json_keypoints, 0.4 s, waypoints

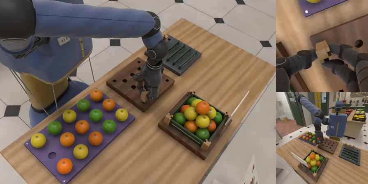R 664 -115 83, -5 1 -100, -82 57 4, 9, tips 0 -18 176, 15 20 178, -15 9 175. Base. Camera 914 -778 945, -26 58 -77, 87 49 8
{"arm": {"points": [669.4, -116.1, 203.1, 675.9, -123.2, 82.6, 651.7, -106.5, 83.8], "thumb": [0.0, -17.6, 176.1], "index": [15.2, 20.0, 178.4], "middle": [-15.2, 8.7, 175.2]}, "base": [0.0, 0.0, 0.000]}

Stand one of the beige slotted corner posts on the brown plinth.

{"arm": {"points": [671.9, -112.2, 199.4, 671.5, -117.2, 79.1, 655.3, -105.6, 80.3], "thumb": [0.0, -10.1, 172.5], "index": [15.2, 6.6, 173.8], "middle": [-15.2, 9.1, 175.2]}}
